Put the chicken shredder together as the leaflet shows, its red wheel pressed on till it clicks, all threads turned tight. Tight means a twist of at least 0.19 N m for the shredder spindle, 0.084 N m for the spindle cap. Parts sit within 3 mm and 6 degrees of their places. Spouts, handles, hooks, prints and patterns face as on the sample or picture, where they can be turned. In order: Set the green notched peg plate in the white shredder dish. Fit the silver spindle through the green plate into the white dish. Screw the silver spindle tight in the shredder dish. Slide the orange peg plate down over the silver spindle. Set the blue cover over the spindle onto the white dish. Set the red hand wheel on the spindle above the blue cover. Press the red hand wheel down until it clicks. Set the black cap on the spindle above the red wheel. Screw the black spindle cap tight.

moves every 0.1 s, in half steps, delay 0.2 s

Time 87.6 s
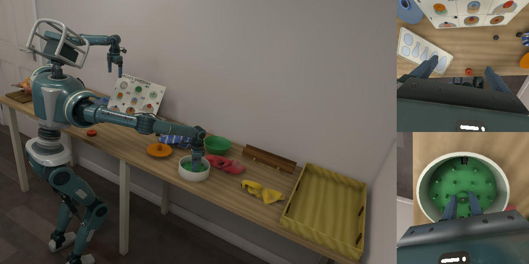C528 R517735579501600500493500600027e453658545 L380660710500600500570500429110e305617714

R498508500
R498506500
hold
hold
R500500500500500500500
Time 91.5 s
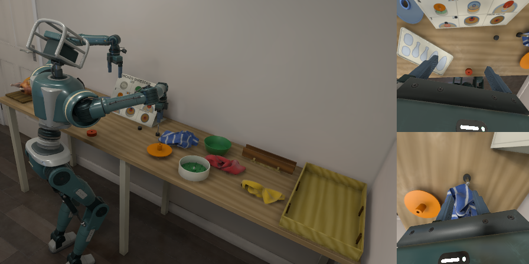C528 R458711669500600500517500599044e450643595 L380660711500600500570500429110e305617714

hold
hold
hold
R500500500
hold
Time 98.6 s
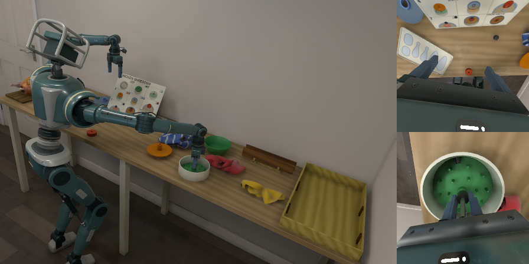C528 R517731579500600500514500599026e453658545 L380660710500600500570500429110e305617714

R500508502500548498500
R500506500500562498500
R500506502498582500500
R500506502498598500500e502494508
R500506502500606500500
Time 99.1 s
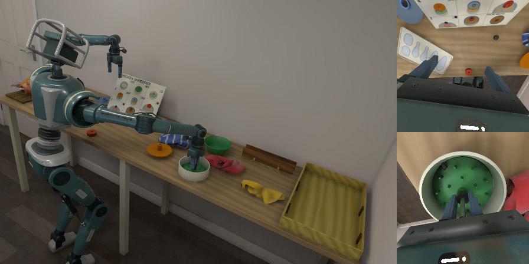C528 R517732579500600501557499582026e453658545 L380660710500600500570500429110e305617714

R500506502500608500500
R500506502500608498500
R500506502500608498500
R502506502500610498500
R502506502500610498500
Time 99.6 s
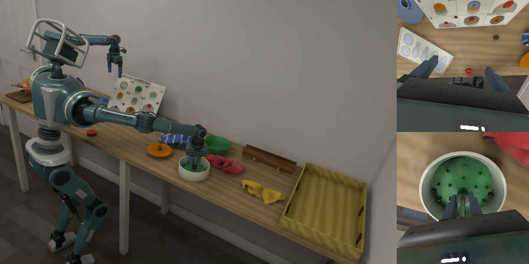C528 R517732579500600501600500499026e453657545 L380660710500600500570500429110e305617714

R502506500498608498500
R502506500498608498500
R502506500498608498500
R502506500498608498500
R502506500498610498500
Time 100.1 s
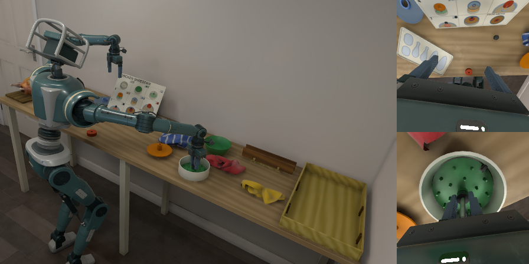C528 R517732579500600501554501416026e453657545 L380660710500600500570500429110e305617714

R502506500498608498500
R502506500498608498500
R500506500498608498500
R500506500498610498500
R500506500498608500500
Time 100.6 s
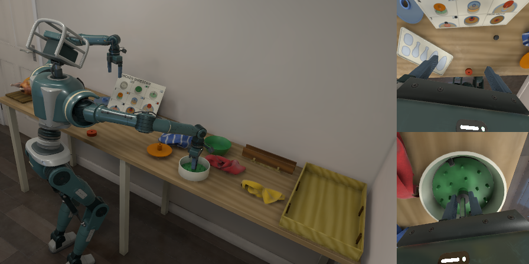C528 R517732579500600501459501409026e453657545 L380660710500600500570500429110e305617714

R500506500498608500500
R500506500498610500500e500508500
R500506500498610500500
R500506500498606500500
R500506500498590500500
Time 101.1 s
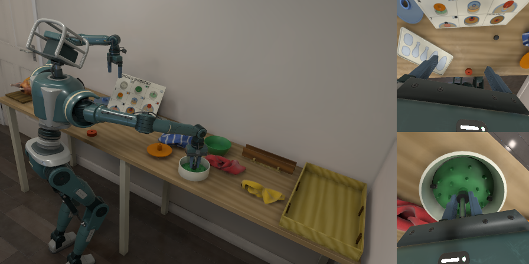C528 R517732579500600501401500484026e453657545 L380660710500600500570500429110e305617714

R500504500498572500500
R500504500498540500500
R500504500498514500500
hold
hold
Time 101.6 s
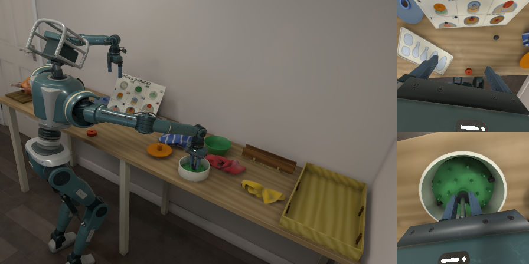C528 R517732579500600500411500545026e453658545 L380660710500600500570500429110e305617714

R500502500498472500510
R500502500498442500509
R500500500498414500500
R500498498500396500500
R500498500500388502500
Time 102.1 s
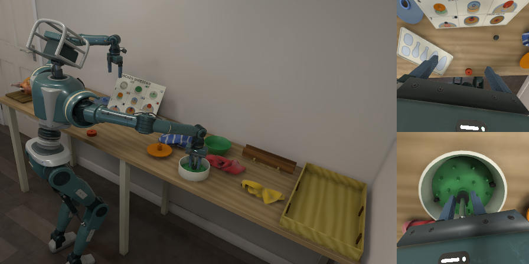C528 R517732579500600500402500519035e453658545 L380660710500600500570500429110e305617714

R500500500500386502500e498496502
R502500502500386500500
R502498500500388500500
R500500498500388500500
R500500498500386500500
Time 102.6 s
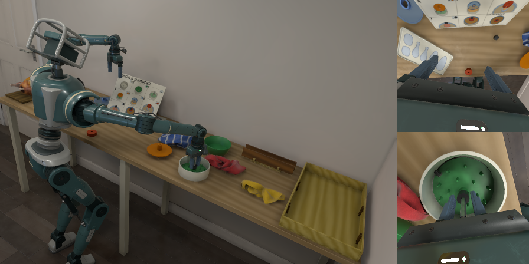C528 R517732579500600500432500427035e453658545 L380660710500600500570500429110e305617714

R500500500500386500500
R500500502500386500500
R500502502498386502500
R500500500498386502500e500498504
R500500500500386500500
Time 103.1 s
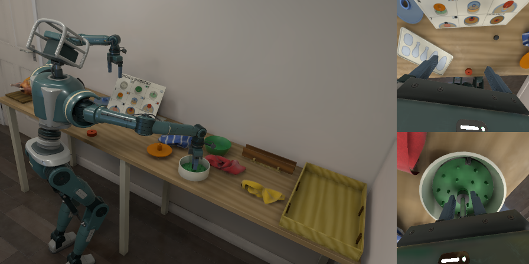C528 R517732579501600500528500404035e453660544 L380660710500600500570500429110e305617714

R500500500502386500500
R500500500500388502500
R500500500500386502500
R500500502500386502500
R500500500500386500500e500496500 Le500500498
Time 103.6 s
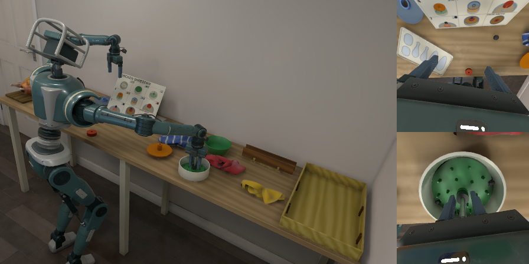C528 R517732579500600500597500475035e453660544 L380660710500600500570500429110e305617714

R500500500500388500500
R500500500500386500500
R500500500500386502500
R498500500500390502500
R500500500500404500500
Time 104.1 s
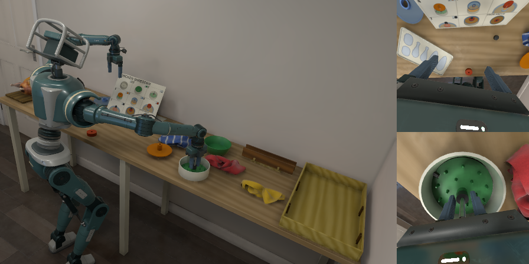C528 R517732579501600500571499571035e453660544 L380660710500600500570500429110e305617714

R500500500500430500465
R500500500500486500500
R500500500500540500500
R500500500500582500500
R500502500500604500500e502494502
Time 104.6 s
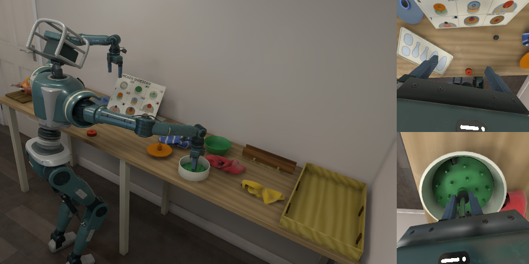C528 R517732579500600500527500596027e453661544 L380660710500600500570500429110e305617714

R500502500500614498500
R500504500500614498500
R500506500500614498500
R502508500500614498500
R502510500500614498500e502496504 Le500500498
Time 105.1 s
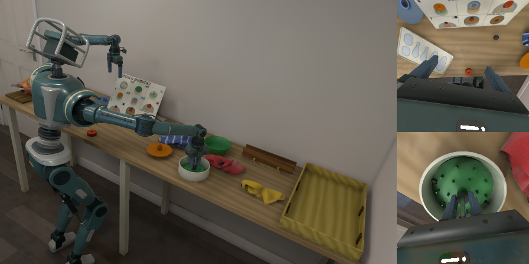C528 R517732579500600500594500534026e453660544 L380660710500600500570500429110e305617714

R502510500498614498500
R502510500498614498500
R502510500498616498500
R500510500498614498500
R500510500498614498500
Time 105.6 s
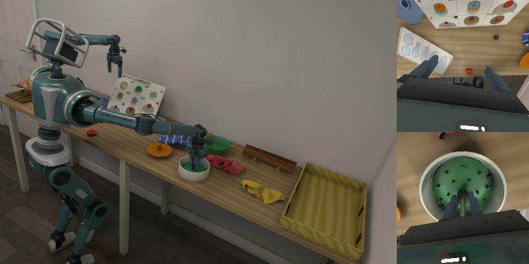C528 R517732579500600501577501436026e453660545 L380660710500600500570500429110e305617714

R500510500498614498500
R500510500498614498500e502494504 Le500500498
R500510500498614498500
R500510500498614500500
R500510500498614500500
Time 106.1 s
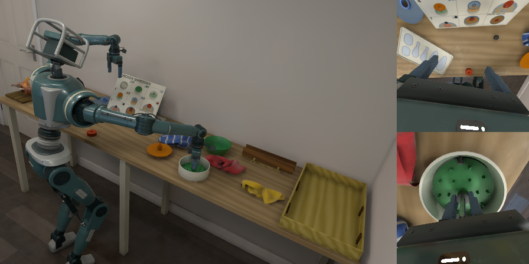C528 R517732579500600501484501401026e453659545 L380660710500600500570500429110e305617714

R500510500498614500500
R500510500498614500500
R500510500498614500500
R500508500498614500500e502492508
R500506500498612500500
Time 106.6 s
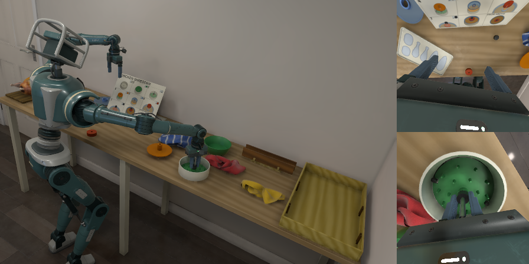C528 R517732579501600501407501464026e453659545 L380660710501600500570500429110e305617714

R500504500498596500500
R500504500498570500510
R500502500498516500509
R500498500500460500500
R500498500500418502500
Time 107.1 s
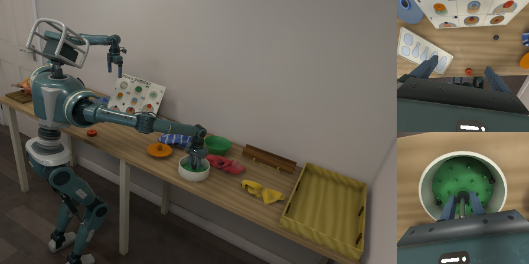C528 R517733579500600500409500542036e453657545 L380660710500600500570500429110e305616714

R500500498500396502500
R500500500500388500500
R500500500500386500500
R500500500500384500500
R502500500500386500500e500498502
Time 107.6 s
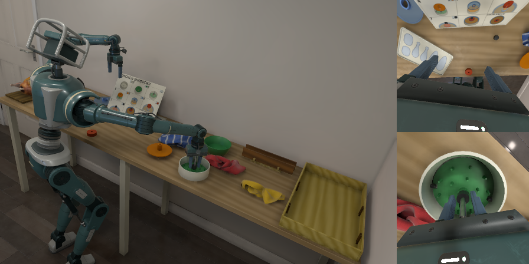C528 R517732579500600500407500463035e453658545 L380660710500600500570500429110e305616714

R502500500500386500500
R500500502500386500500
R498500500498386502500
R500500500498386502500
R502500500500384500500
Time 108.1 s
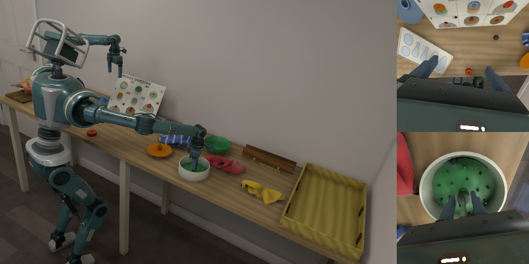C528 R517732579501600500485500401035e453659544 L380660710500600500570500429110e305617714

R500502500500386500500
R500500500500386502500e498498502
R500500500500386502500
R500498500500386502500
R498500500500386502500
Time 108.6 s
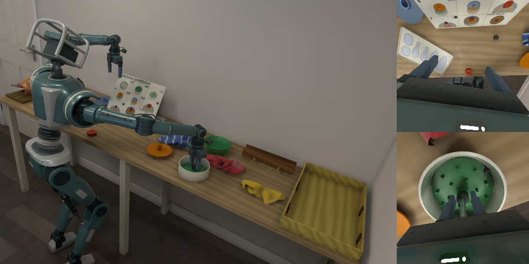C528 R518732579500600500578500437035e453660544 L380660710500600500570500429110e305617714

R500500500500386500500
R500500500500386500500
R500502500500386502500
R500500502500384502500e502498502
R500500500500384500500 Le502506504
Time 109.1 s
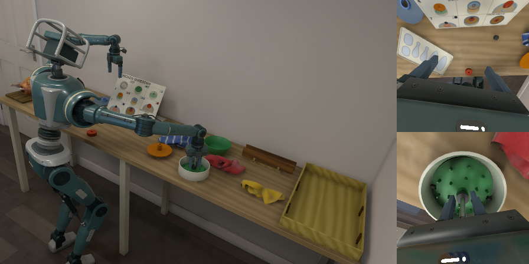C528 R517732579501600500594500535035e453661544 L380660710500600500570500429110e305617714

R500500500500390500500
R500500500500404502500
R500500500500426502500
R500500500500458500500
hold
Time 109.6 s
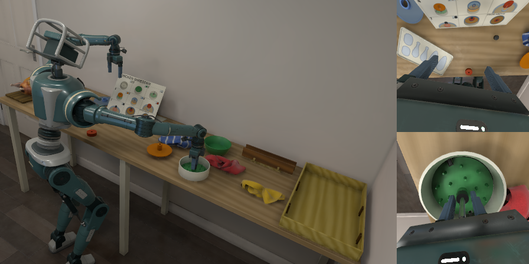C528 R517732579500600500525500597035e453661544 L380660710500600500570500429110e305617714

R500500500500498500500
hold
R500500500500504500465
R500500500500528500500e502494502
R500500500500556500500
R500500500500584500500
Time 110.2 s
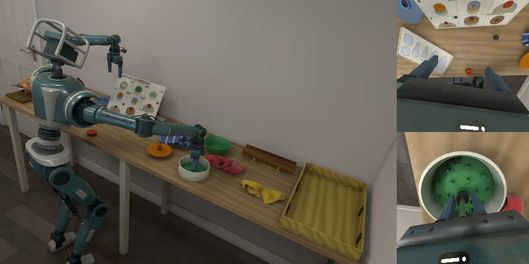C528 R517732579500600500514500599033e453661544 L380660710500600500570500429110e305617714

R500500500500604498500
R500502502500614498500
R500504502500614498500
R500506502500614498500e500494502 Le500500498
R500506500500614498500
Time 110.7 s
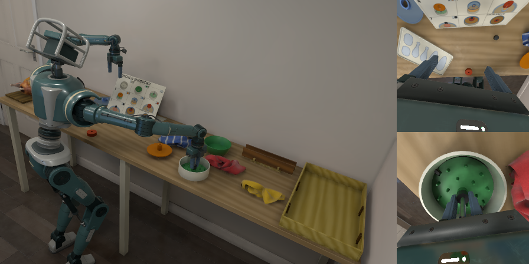C528 R517732579500600500579500561026e453661544 L380660710500600500570500429110e305617714

R502508500500614498500
R502510500500614498500
R502510500498614498500
R502510500498614498500
R502510500498614496500e500494500 Le500502500
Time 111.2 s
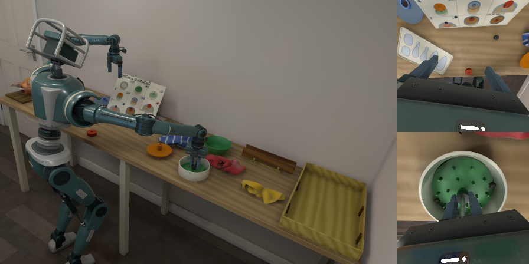C528 R517732579499600501593501462026e453660545 L380660710501600500570500429110e305617714

R502510500498614498500
R502510500498614498500
R502510500496614498500
R502510500496614498500
R502510498496614498500
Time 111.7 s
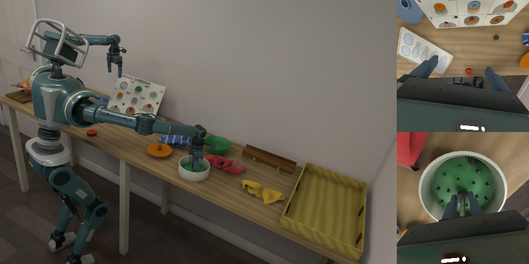C528 R517732579500600501515501401026e453659545 L380660710501600500570500429110e305617714

R502510498498614500500
R500510498498614500500e502492508
R500510500498614500500
R500510500498614500500
R500508500498614500500
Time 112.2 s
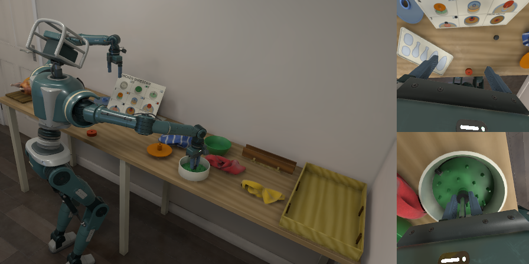C528 R517732579501600501422501437026e453659545 L380660710501600500570499429110e305617714

R500506498498612500500
R500504498498596500500
R500502500498570500510
R500502500498516500509
R500500500498460500500
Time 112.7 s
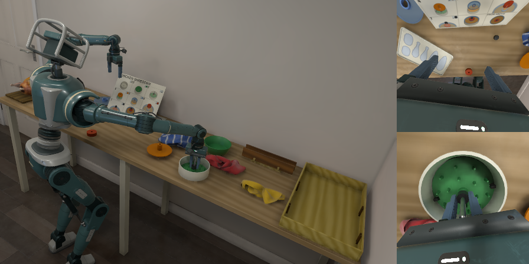C528 R517732579501600501405500530026e453658545 L380660710500600500570500429110e305617714

R500498498500418502500
R500498498500396502500
R500500500500388500500
R500502500500386500500e500500500
R500500500500386500500
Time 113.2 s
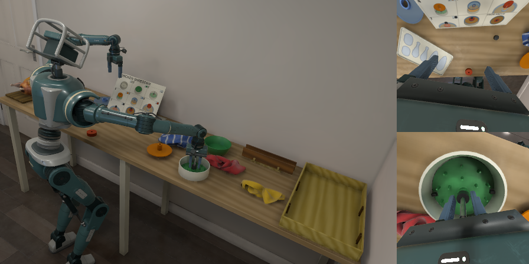C528 R517732579500600500400500493035e453658545 L380660710500600500570500429110e305617714

R502498500500384500500
R500500498500384502500
R500502500500386502500
R500502502500386500500e500496502
R500500500500386500500
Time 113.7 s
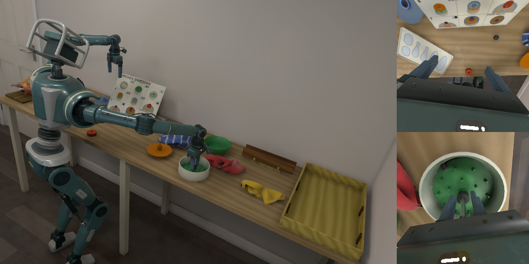C528 R517732579500600500456500410035e453659545 L380660710500600500570500429110e305617714

R500498500500386500500
R500500500500386500500
R500500502500386500500
R500500500500386502500
R500500500500386502500
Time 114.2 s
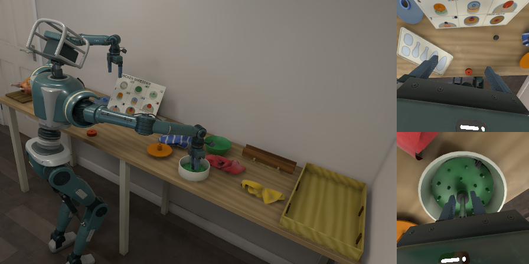C528 R517732579501600500555500416035e453659544 L380660710500600500570500429110e305617714

R500500500500386500500
R500500500500386500500
R500502500498386502500e502500500
R500500502500386502500
R500500502500386502500
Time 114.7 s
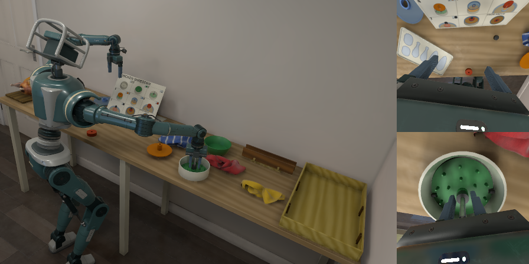C528 R517732579501600500600499505035e453661544 L380660710500600500570500429110e305617714

R500500498500386500500
R500500498500388500500e500496498
R500500500500404500500
R500500502500430500465
R500502500500486500500
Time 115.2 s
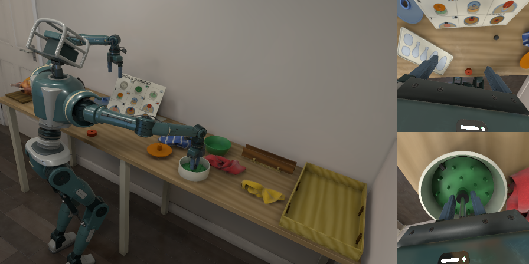C528 R517732579500600500547500588035e453661544 L380660710500600500570500429110e305617714

R500500500500540500500
R500500500500582500500
R500500500500604500500
R500502500500614498500
R500504500500614498500
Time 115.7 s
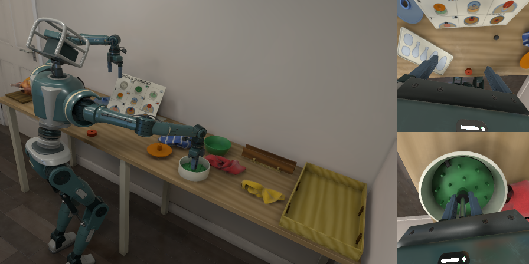C528 R517733579500600500548500588026e453661544 L380660710500600500570500429110e305617714

R500504500500614498500e502494502 Le500500498
R502506500500614498500
R502508500500614498500
R502510500500614498500
R502510500498614498500
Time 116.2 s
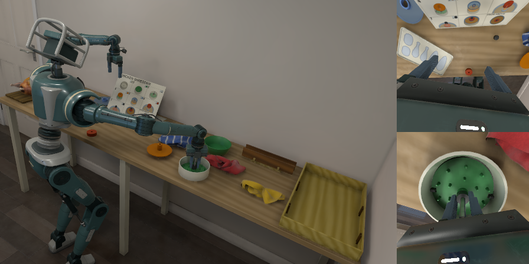C528 R517733579500600500600500504026e453660545 L380660710500600500570500429110e305617714

R502510500498614498500
R502510500498614498500e500494500 Le500500498
R500510500498614498500e498492500
R500510500498614498500
R500510500496614498500
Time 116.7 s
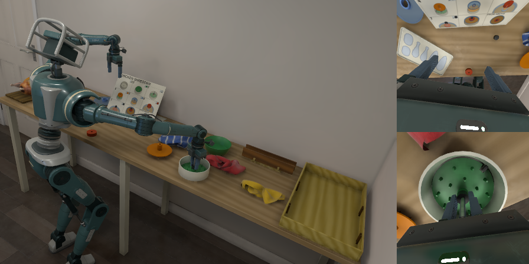C528 R517733579499600501554501416026e453660545 L380660710500600500570500429110e305617714

R500510498496614498500
R500510498496614498500
R500510498496616500500
R500510500498614500500
R500510500498614500500e502494508
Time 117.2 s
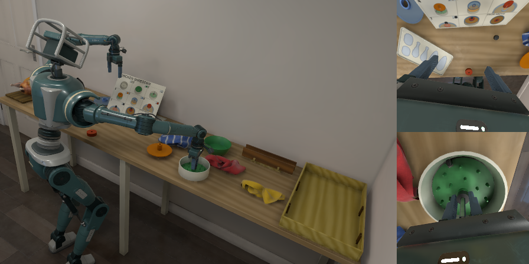C528 R517733579500600501454501411026e453659545 L380660710501600500570500429110e305617714

R500510500498614500500
R500508500498614500500
R500506500498612500500
R500504500498596500500
R500502500498574500500
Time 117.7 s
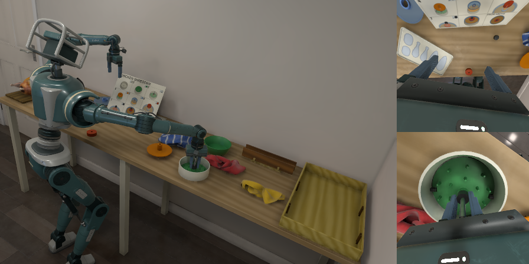C528 R517733579501600501400501495026e453658545 L380660710500600500570500429110e305617714

R500502500498542500500
hold
hold
hold
R500500500500472500510
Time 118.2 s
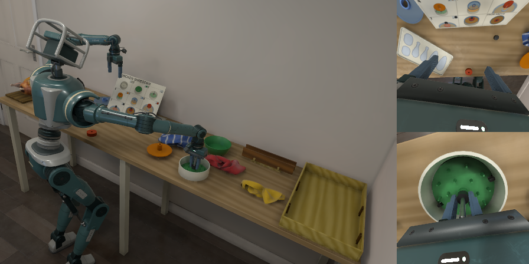C528 R517733579501600500412500548026e453658545 L380660710500600500570500429110e305617714

R500500500498442500509
R500500500498414502500
R500500500500396502500e500496504
R500500498500388500500
R502498500500386500500
